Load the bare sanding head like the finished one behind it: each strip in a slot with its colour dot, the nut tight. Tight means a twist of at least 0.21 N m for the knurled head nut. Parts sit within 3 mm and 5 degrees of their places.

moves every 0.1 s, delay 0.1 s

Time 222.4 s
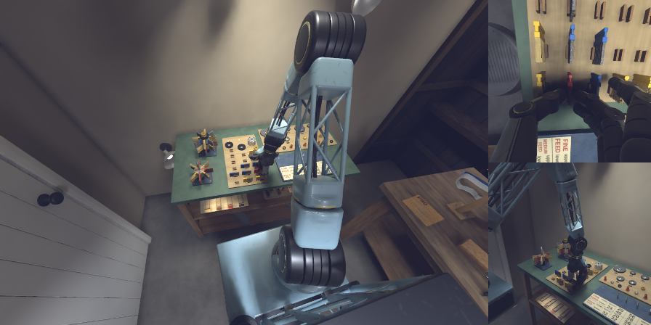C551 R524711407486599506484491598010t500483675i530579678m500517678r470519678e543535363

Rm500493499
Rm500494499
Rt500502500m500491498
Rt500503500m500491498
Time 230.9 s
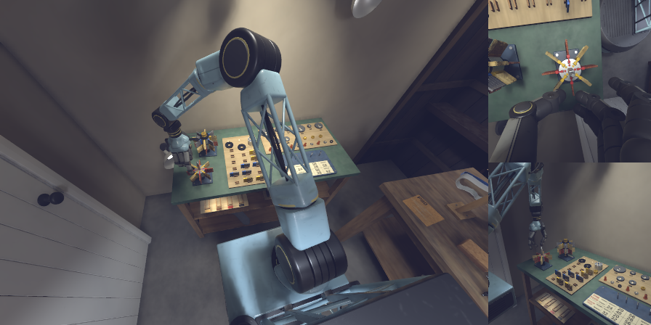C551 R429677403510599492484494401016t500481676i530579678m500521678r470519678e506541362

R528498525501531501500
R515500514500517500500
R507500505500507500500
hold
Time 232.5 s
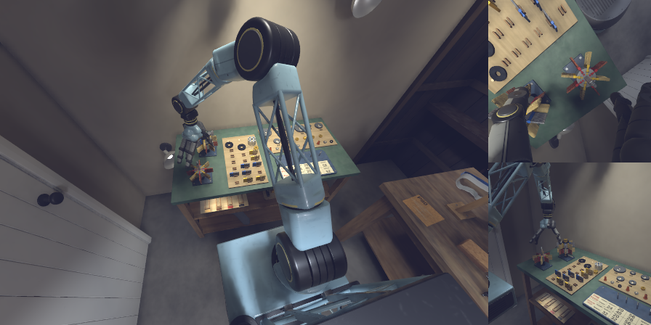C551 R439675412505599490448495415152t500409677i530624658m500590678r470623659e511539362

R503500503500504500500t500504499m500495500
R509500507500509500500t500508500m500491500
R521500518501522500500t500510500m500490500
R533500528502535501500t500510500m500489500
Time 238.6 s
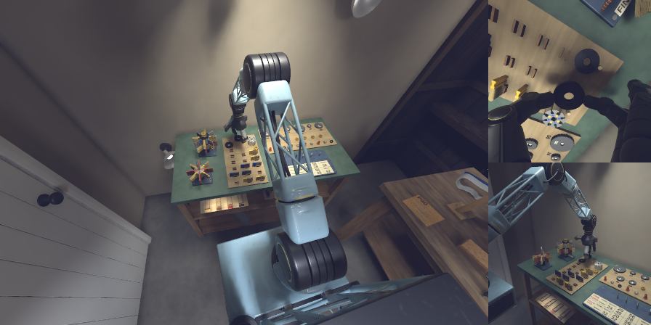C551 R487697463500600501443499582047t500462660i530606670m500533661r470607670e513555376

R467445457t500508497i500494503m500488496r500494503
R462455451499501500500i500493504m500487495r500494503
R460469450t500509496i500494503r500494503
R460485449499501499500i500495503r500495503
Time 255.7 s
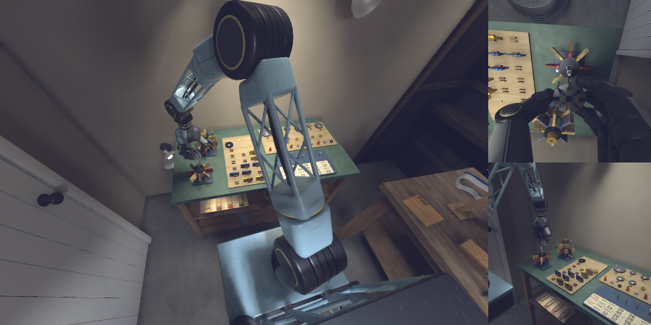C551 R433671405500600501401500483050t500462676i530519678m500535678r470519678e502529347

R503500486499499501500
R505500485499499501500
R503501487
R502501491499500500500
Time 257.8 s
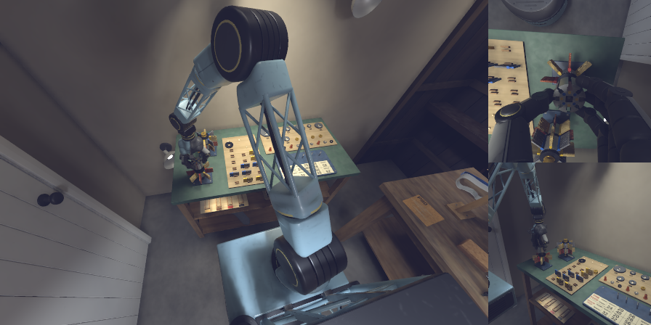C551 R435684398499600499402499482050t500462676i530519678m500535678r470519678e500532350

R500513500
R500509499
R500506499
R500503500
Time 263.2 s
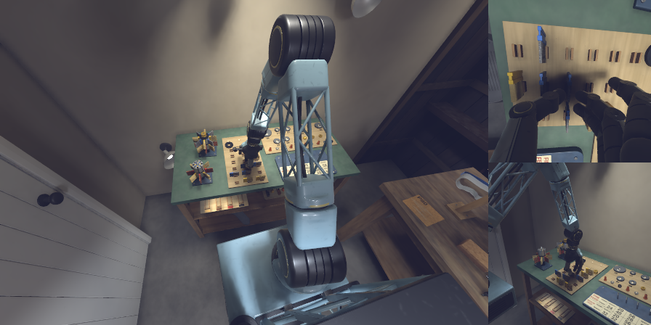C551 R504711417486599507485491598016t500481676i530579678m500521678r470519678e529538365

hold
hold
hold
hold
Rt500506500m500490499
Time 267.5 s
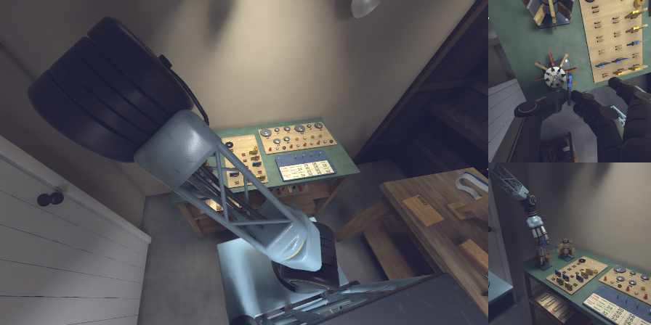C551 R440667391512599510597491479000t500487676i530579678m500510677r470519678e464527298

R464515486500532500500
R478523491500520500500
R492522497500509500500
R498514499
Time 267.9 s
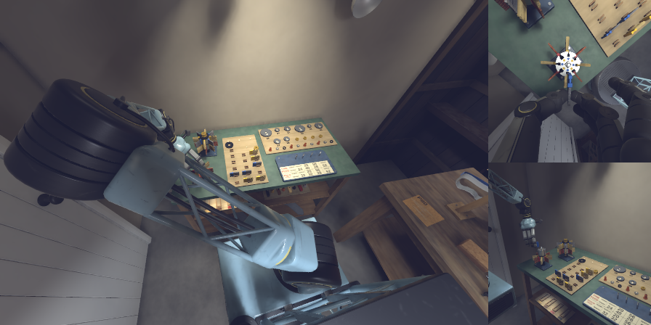C551 R427675386516599505581490442000t500487676i530579678m500510677r470519678e448541292

R500506500
R501503501
hold
hold
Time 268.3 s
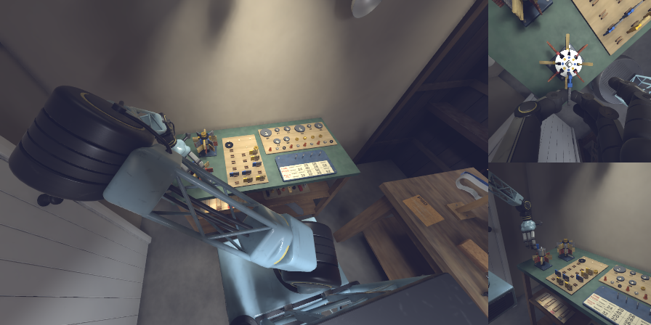C551 R427677386515599505581490442000t500487676i530579678m500510677r470519678e447542293

hold
R501501499501500502500
R501502499503500503500
R501502499502500503500
R500503499
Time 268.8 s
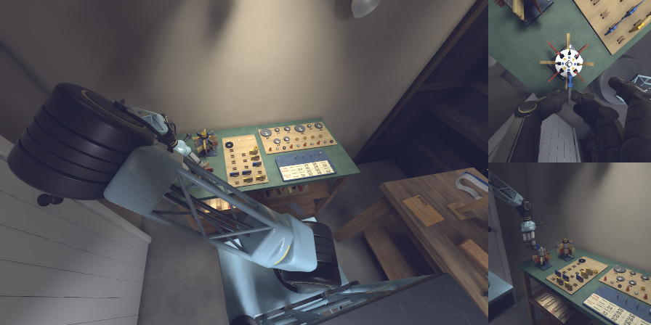C551 R427677386513599507581493442000t500487676i530579678m500510677r470519678e448540293

R500504500
R500504500
R501503500
hold
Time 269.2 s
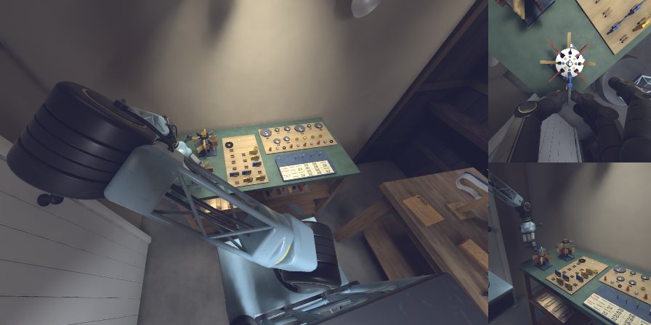C551 R427679386512599507581495442000t500487676i530579678m500510677r470519678e448540293

hold
hold
R500504500
R500508500
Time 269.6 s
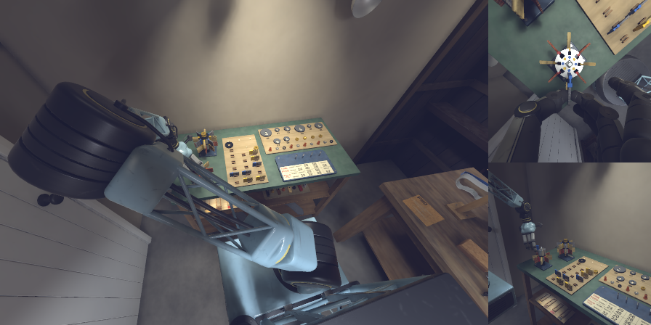C551 R427679386512599507581495442000t500487676i530579678m500510677r470519678e448541294

R501512501
R501514501
R500514500
R500513500
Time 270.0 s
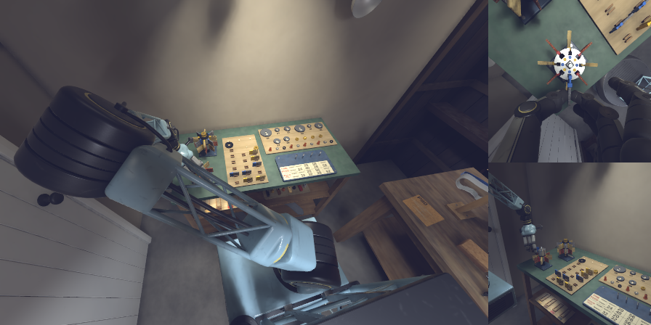C551 R427685386512599507581494442000t500487676i530579678m500510677r470519678e446544295

R500509500
R501505500
hold
hold
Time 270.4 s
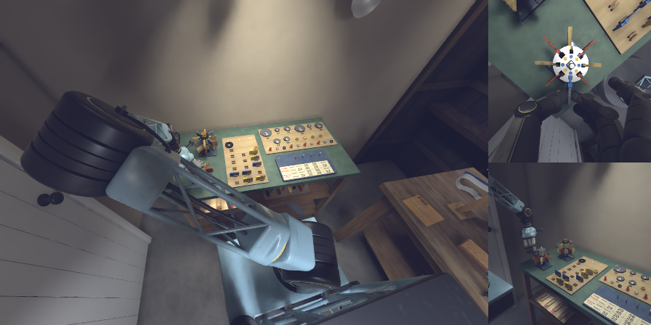C551 R427688386512599507581494442000t500487676i530579678m500510677r470519678e445545296

R500500500
hold
Rt500492500m500507499
Rt500487500
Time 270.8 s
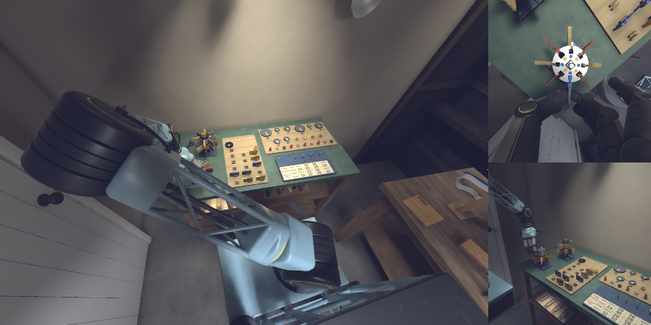C551 R427688386512599507581495442000t500487676i530579678m500510677r470519678e445545296

Rt500489498m500507499
Rt500493499m500509500
Rt500501500m500506501
Rt500504501m500503502
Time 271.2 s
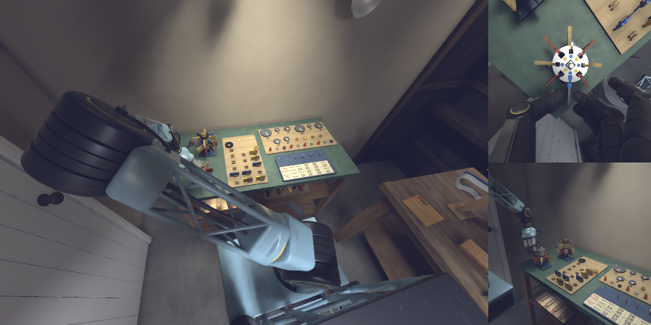C551 R427688386512599507581495442019t500476675i530579678m500519676r470519678e445545296

Rt500505501
hold
Rt500502500
hold
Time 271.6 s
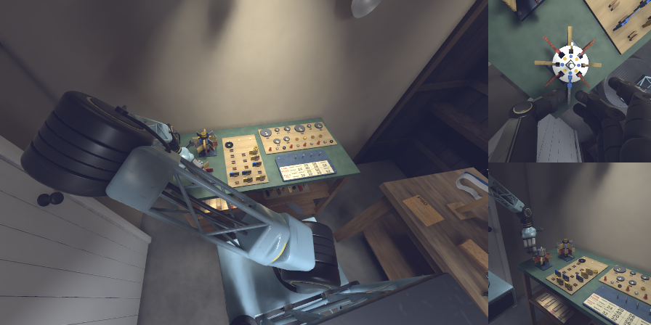C551 R427688386512599507581495442016t500481676i530579678m500520678r470519678e445545296

hold
R500494500
R501486501500499500500
R507473505500495500500
R516466510500489500500
R531471519500478500500
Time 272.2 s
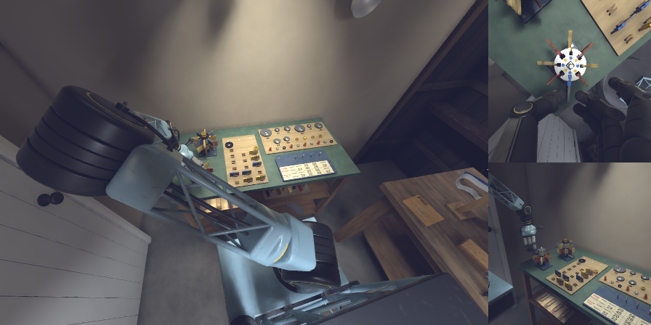C551 R428682387511599508583495445016t500481676i530579678m500520678r470519678e448541295

R543483527500469499500
R547494530499466499500
R545498530499467499500
R542499528500469500500
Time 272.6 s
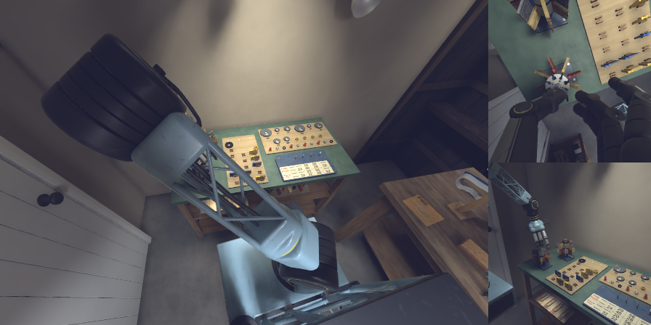C551 R443674396508599511598494481016t500481676i530579678m500520678r470519678e461530304

R540500525501471500500
R538499524501473500500
R536499523500474499500
R534500522500475499500
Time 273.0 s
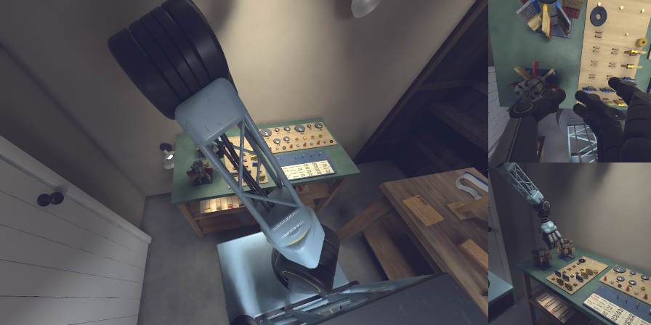C551 R460674408503599514597494524016t500481676i530579678m500520678r470519678e476525317

R533500522500476500500
R533500521500476500500e529496523
R533501521500476500500e528498522
R531503521501477500500
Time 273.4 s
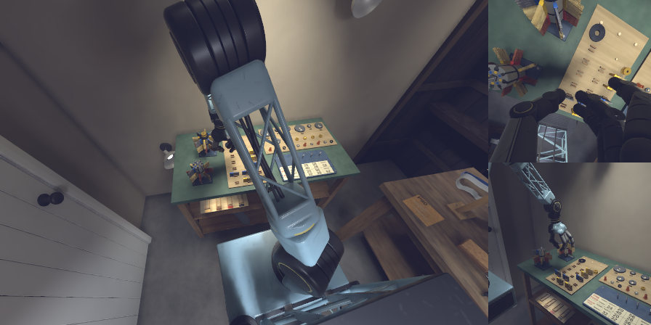C551 R474674417499599514582493557016t500481676i530579678m500520678r470519678e489522328

R532504521501477500500
R532508520500477500500
R531513519500478500500
R530517519500479500500
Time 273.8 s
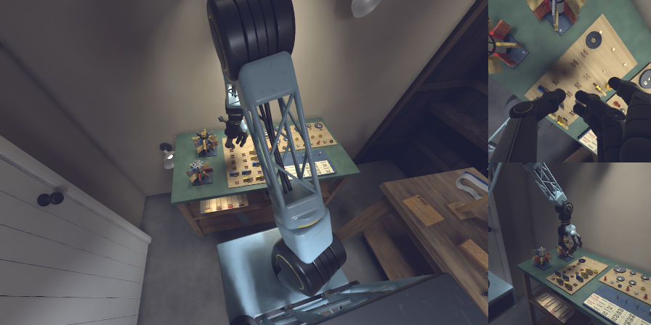C551 R489677426494599513555492583016t500481676i530579678m500520678r470519678e505524341

R530519520501478500500
R530522521501478500500
R532527520500477500500
R532529521500477500500
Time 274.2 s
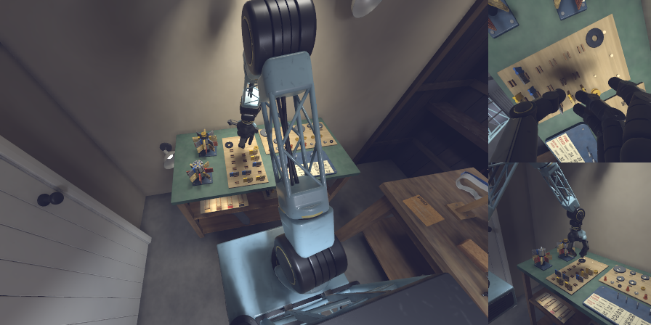C551 R502686435491599511525492596016t500481676i530579678m500520678r470519678e518530355

R533535521501476500500
R534542522501475500500
R527544518501481501500
R515538510500490501500
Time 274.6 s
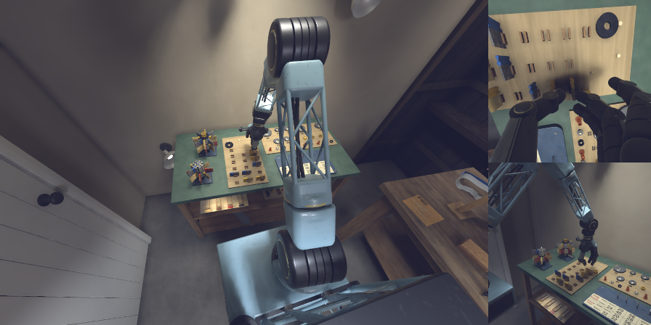C551 R514699443488599507494492599016t500481676i530579678m500520678r470519678e529539367

R504526502501496500500
R499514500
R500506500
hold
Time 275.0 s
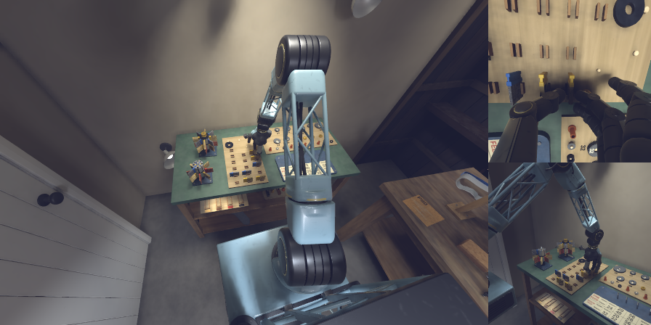C551 R518711445487599507484491598016t500481676i530579678m500520678r470519678e535548374

hold
Rt500503500m500498500
Rt500507499m500491499
Rt500506500m500491499
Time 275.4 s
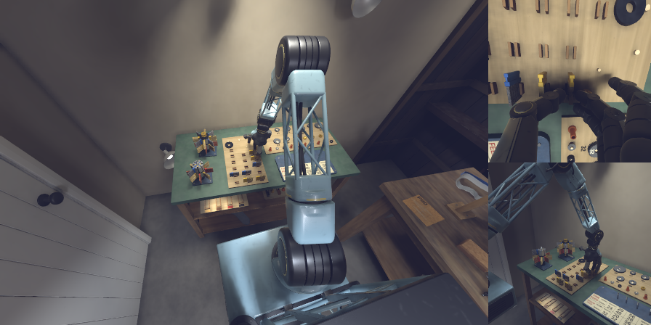C551 R518712445487599507484491598014t500482676i530579678m500520678r470519678e535548375

Rm500490499
Rt500503500m500491499
Rt500505499m500490498
Rt500507498m500488496
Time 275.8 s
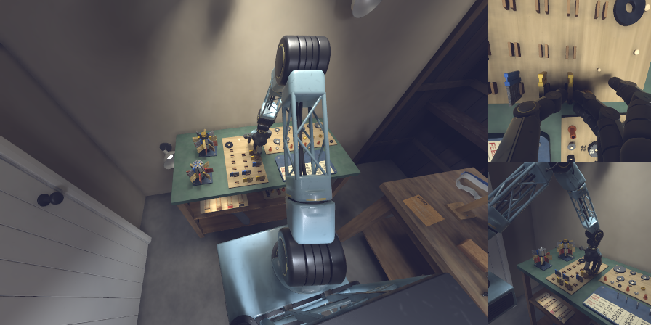C551 R518711445487599507484491598004t500485677i530579678m500513679r470519678e535548374

Rt500508497m500486494
Rt500510496m500485493
Rt500511495
hold
hold
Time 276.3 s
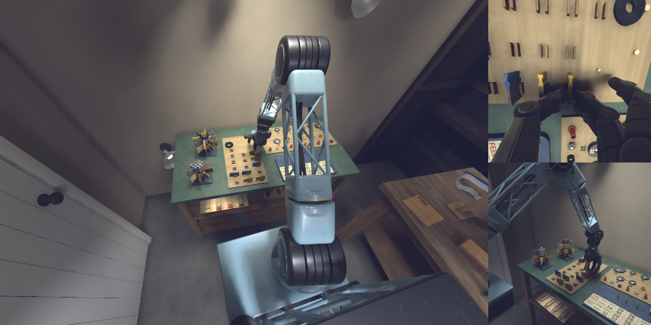C551 R518712445487599507484491598003t500486676i530579678m500512678r470519678e535548374

R500494499
R499485498500501500500
R494468492500504500500
R487453484500509500500
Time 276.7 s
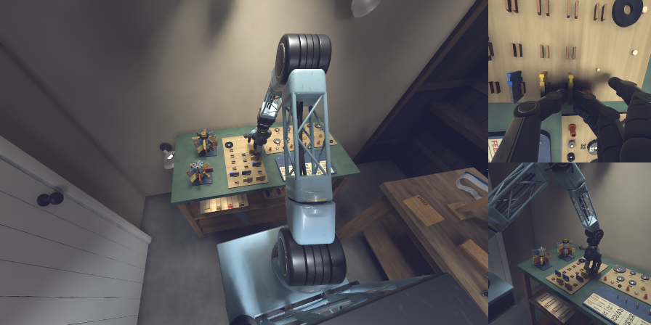C551 R518709445487599507485491598003t500487676i530579678m500513678r470519678e534546373

R478447473500515500500
R471449464499519500500
R468456462499520500500
R468465465499520500500
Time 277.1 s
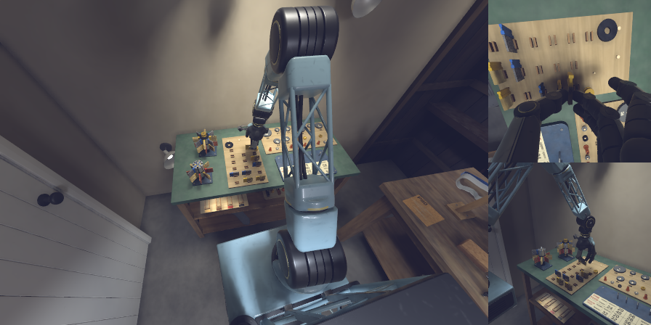C551 R508687433488599510508491599002t500487676i530579678m500513678r470519678e523526351

R469471467499520500500
R468479469499520499500e482481466
R466489469499519499500e488487474
R466497470499519500500e488492480
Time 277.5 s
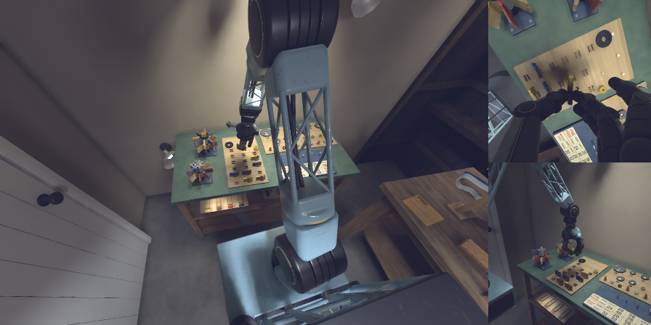C551 R496676421491599513533491594002t500487676i530579678m500513678r470519678e516519339

R465499471500520500500e485494482
R464499471500520500500e484495484
R463500471499520500500e483497485
R462500474499520500500e483498487
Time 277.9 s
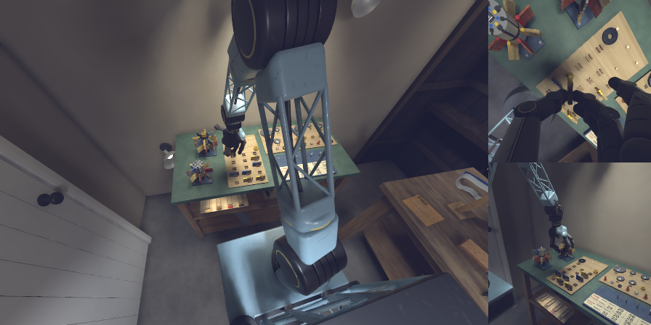C551 R480675407496599514561491578002t500487676i530579678m500513678r470519678e508516329

R462500475500520500500e483499488
R462500475500520500500e483500490
R460500476500520500500e483502492
R458500478500521500500e479504491
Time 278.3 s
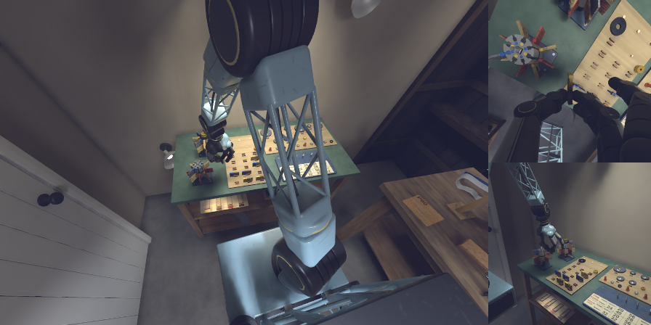C551 R464675396501599515581491557002t500487676i530579678m500513678r470519678e500516324

R457500478500521500500
R454500478499522501500
R453500479500522501500
R465502485500516500500
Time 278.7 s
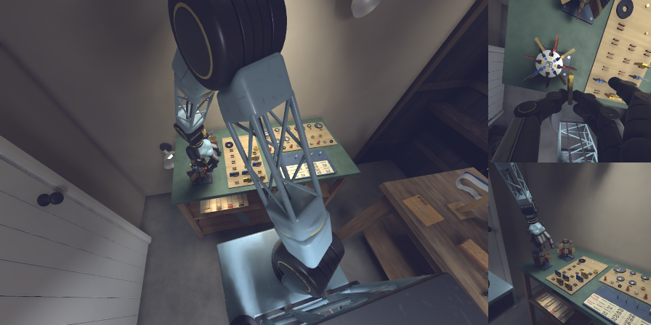C551 R445675387505599514595491529002t500487676i530579678m500513678r470519678e488519319

R479504491500509500500
R492503497
R499502499
R500501499500500500500
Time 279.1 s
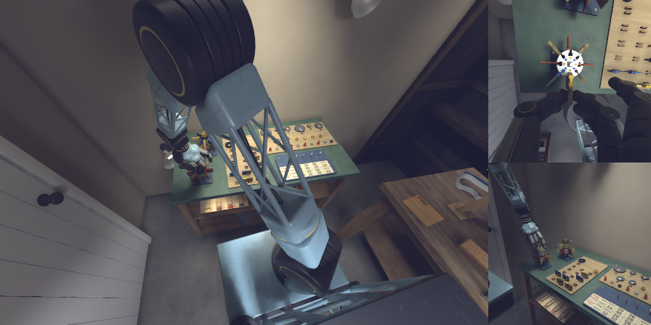C551 R437676383507599513598491517002t500487676i530579678m500513678r470519678e483521317

hold
hold
hold
R501499500
hold
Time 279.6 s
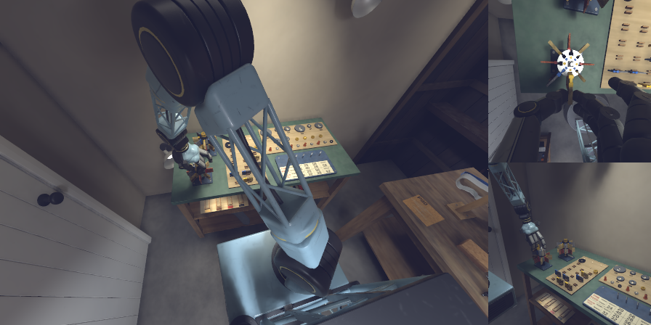C551 R437676383507599513598491517002t500487676i530579678m500513678r470519678e483521317

R501499500500501500500
hold
hold
R502501500
R502502500500500501500
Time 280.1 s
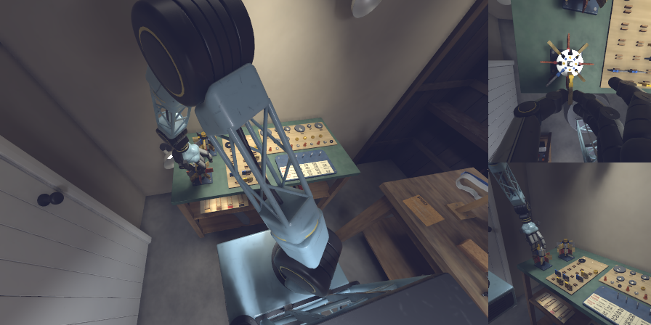C551 R437676383507599513598491516002t500487676i530579678m500513678r470519678e483521317

R502503500
R501504500
R500504500
R500504500
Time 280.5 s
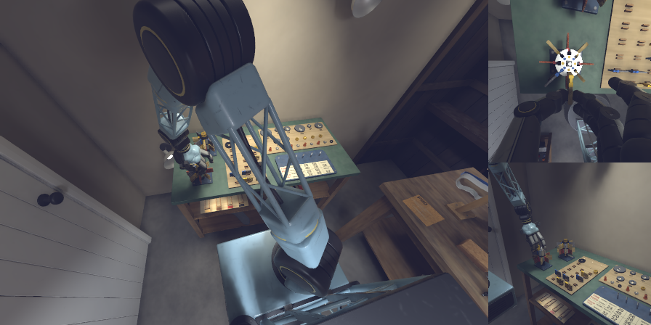C551 R438678383506599513598492516002t500487676i530579678m500513678r470519678e483521318

R500503500
hold
hold
hold
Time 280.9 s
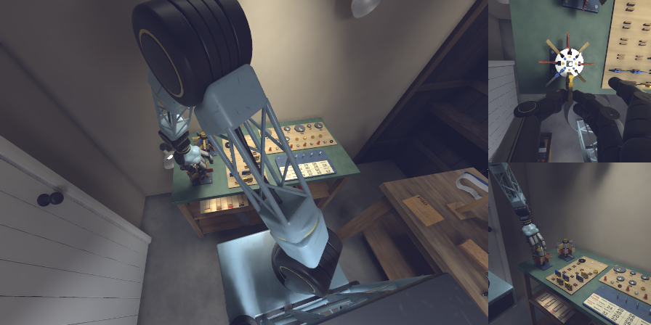C551 R438679383506599513598492516002t500487676i530579678m500513678r470519678e482522318

R500503500
R500508500500500499500
R500513500
R499516500
R500515500
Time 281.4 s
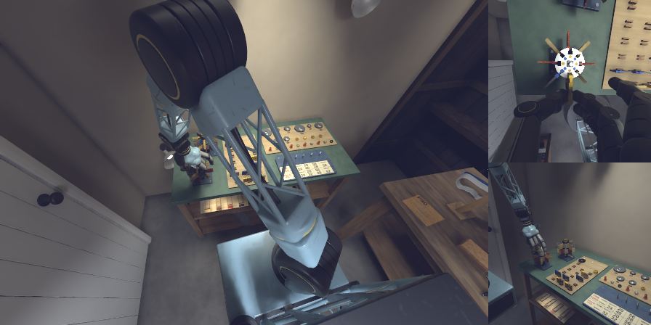C551 R438683383507599513598491517002t500487676i530579678m500513678r470519678e479524320

R501513500
R500509500
R500506500
hold
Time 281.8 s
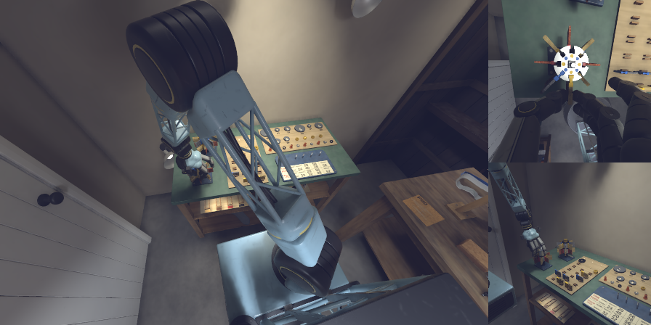C551 R438688383507599513598491516002t500487676i530579678m500513678r470519678e476526321

hold
hold
Rt500490500m500508500
Rt500488499m500507499
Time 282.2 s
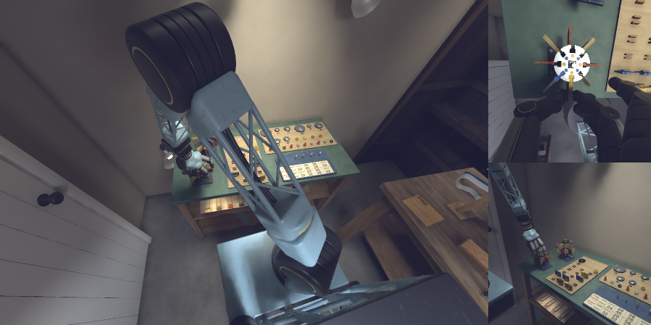C551 R438688383507599513598491516002t500487676i530579678m500513678r470519678e476526321

Rt500489498
Rt500494499m500506500
Rt500501501m500503501
Rt500504501m500501501
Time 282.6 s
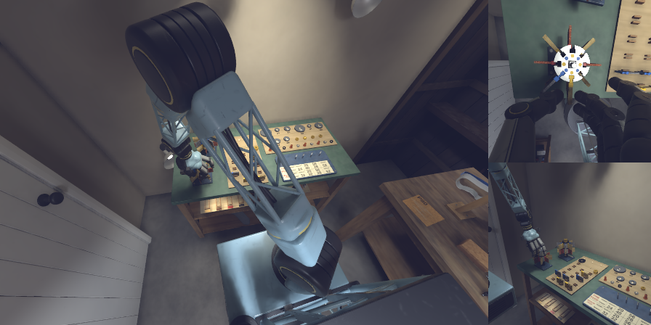C551 R438688383507599513598491516020t500476675i530579678m500520677r470519678e476526321

Rt500505501
Rm500499500
hold
hold
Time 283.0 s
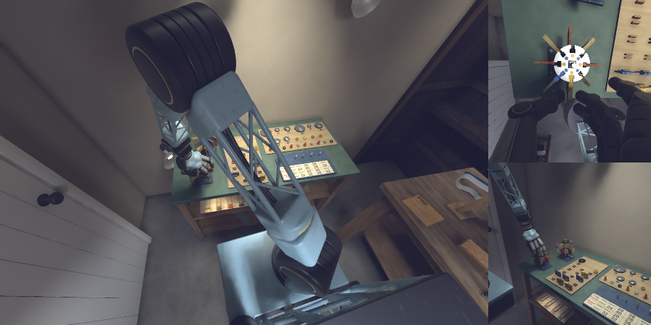C551 R438688383507599513598491516017t500480676i530579678m500521678r470519678e476526321

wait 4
R500500500
hold
hold
R500493500
R502486500500499500500
R509480503500494500500
R519480506500488500500
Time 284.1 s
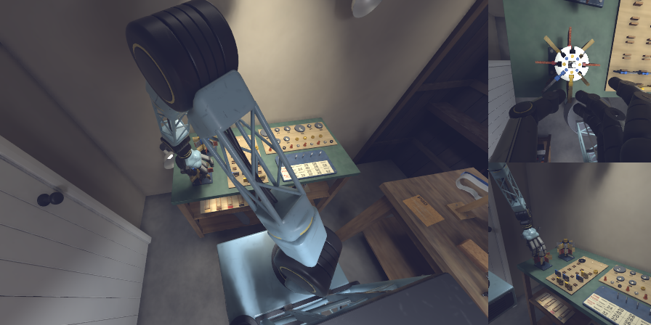C551 R438685383507599513598491518016t500481676i530579678m500521678r470519678e480524320

R529487509500481500500
R537495511500477500500e536488513
R539500512500475500500e536490516
R537500512500476501500e532492513
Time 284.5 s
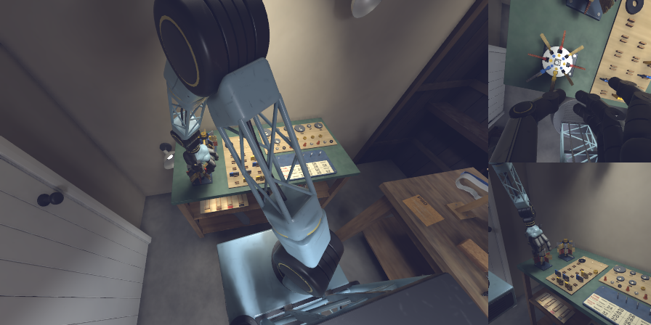C551 R451680387503599515589490545016t500481676i530579678m500521678r470519678e494518324

R534500510500478500500
R533500510500479500500
R533501510500479500500
R535503511500478500500e527498512
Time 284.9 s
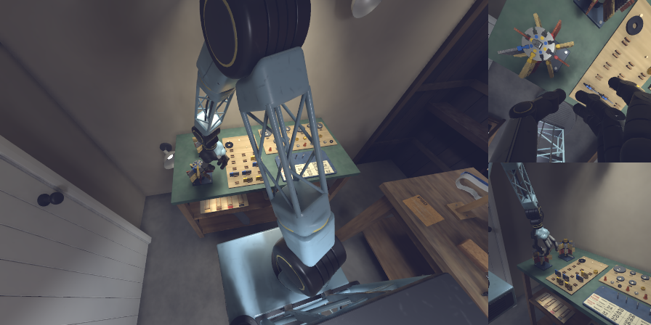C551 R465680392498599515569491571016t500481676i530579678m500521678r470519678e507516329

R536505511500477500500e524499512
R537507511500476500500e526501515
R537511512500476500500e526504519
R537518511500477500500e525509523
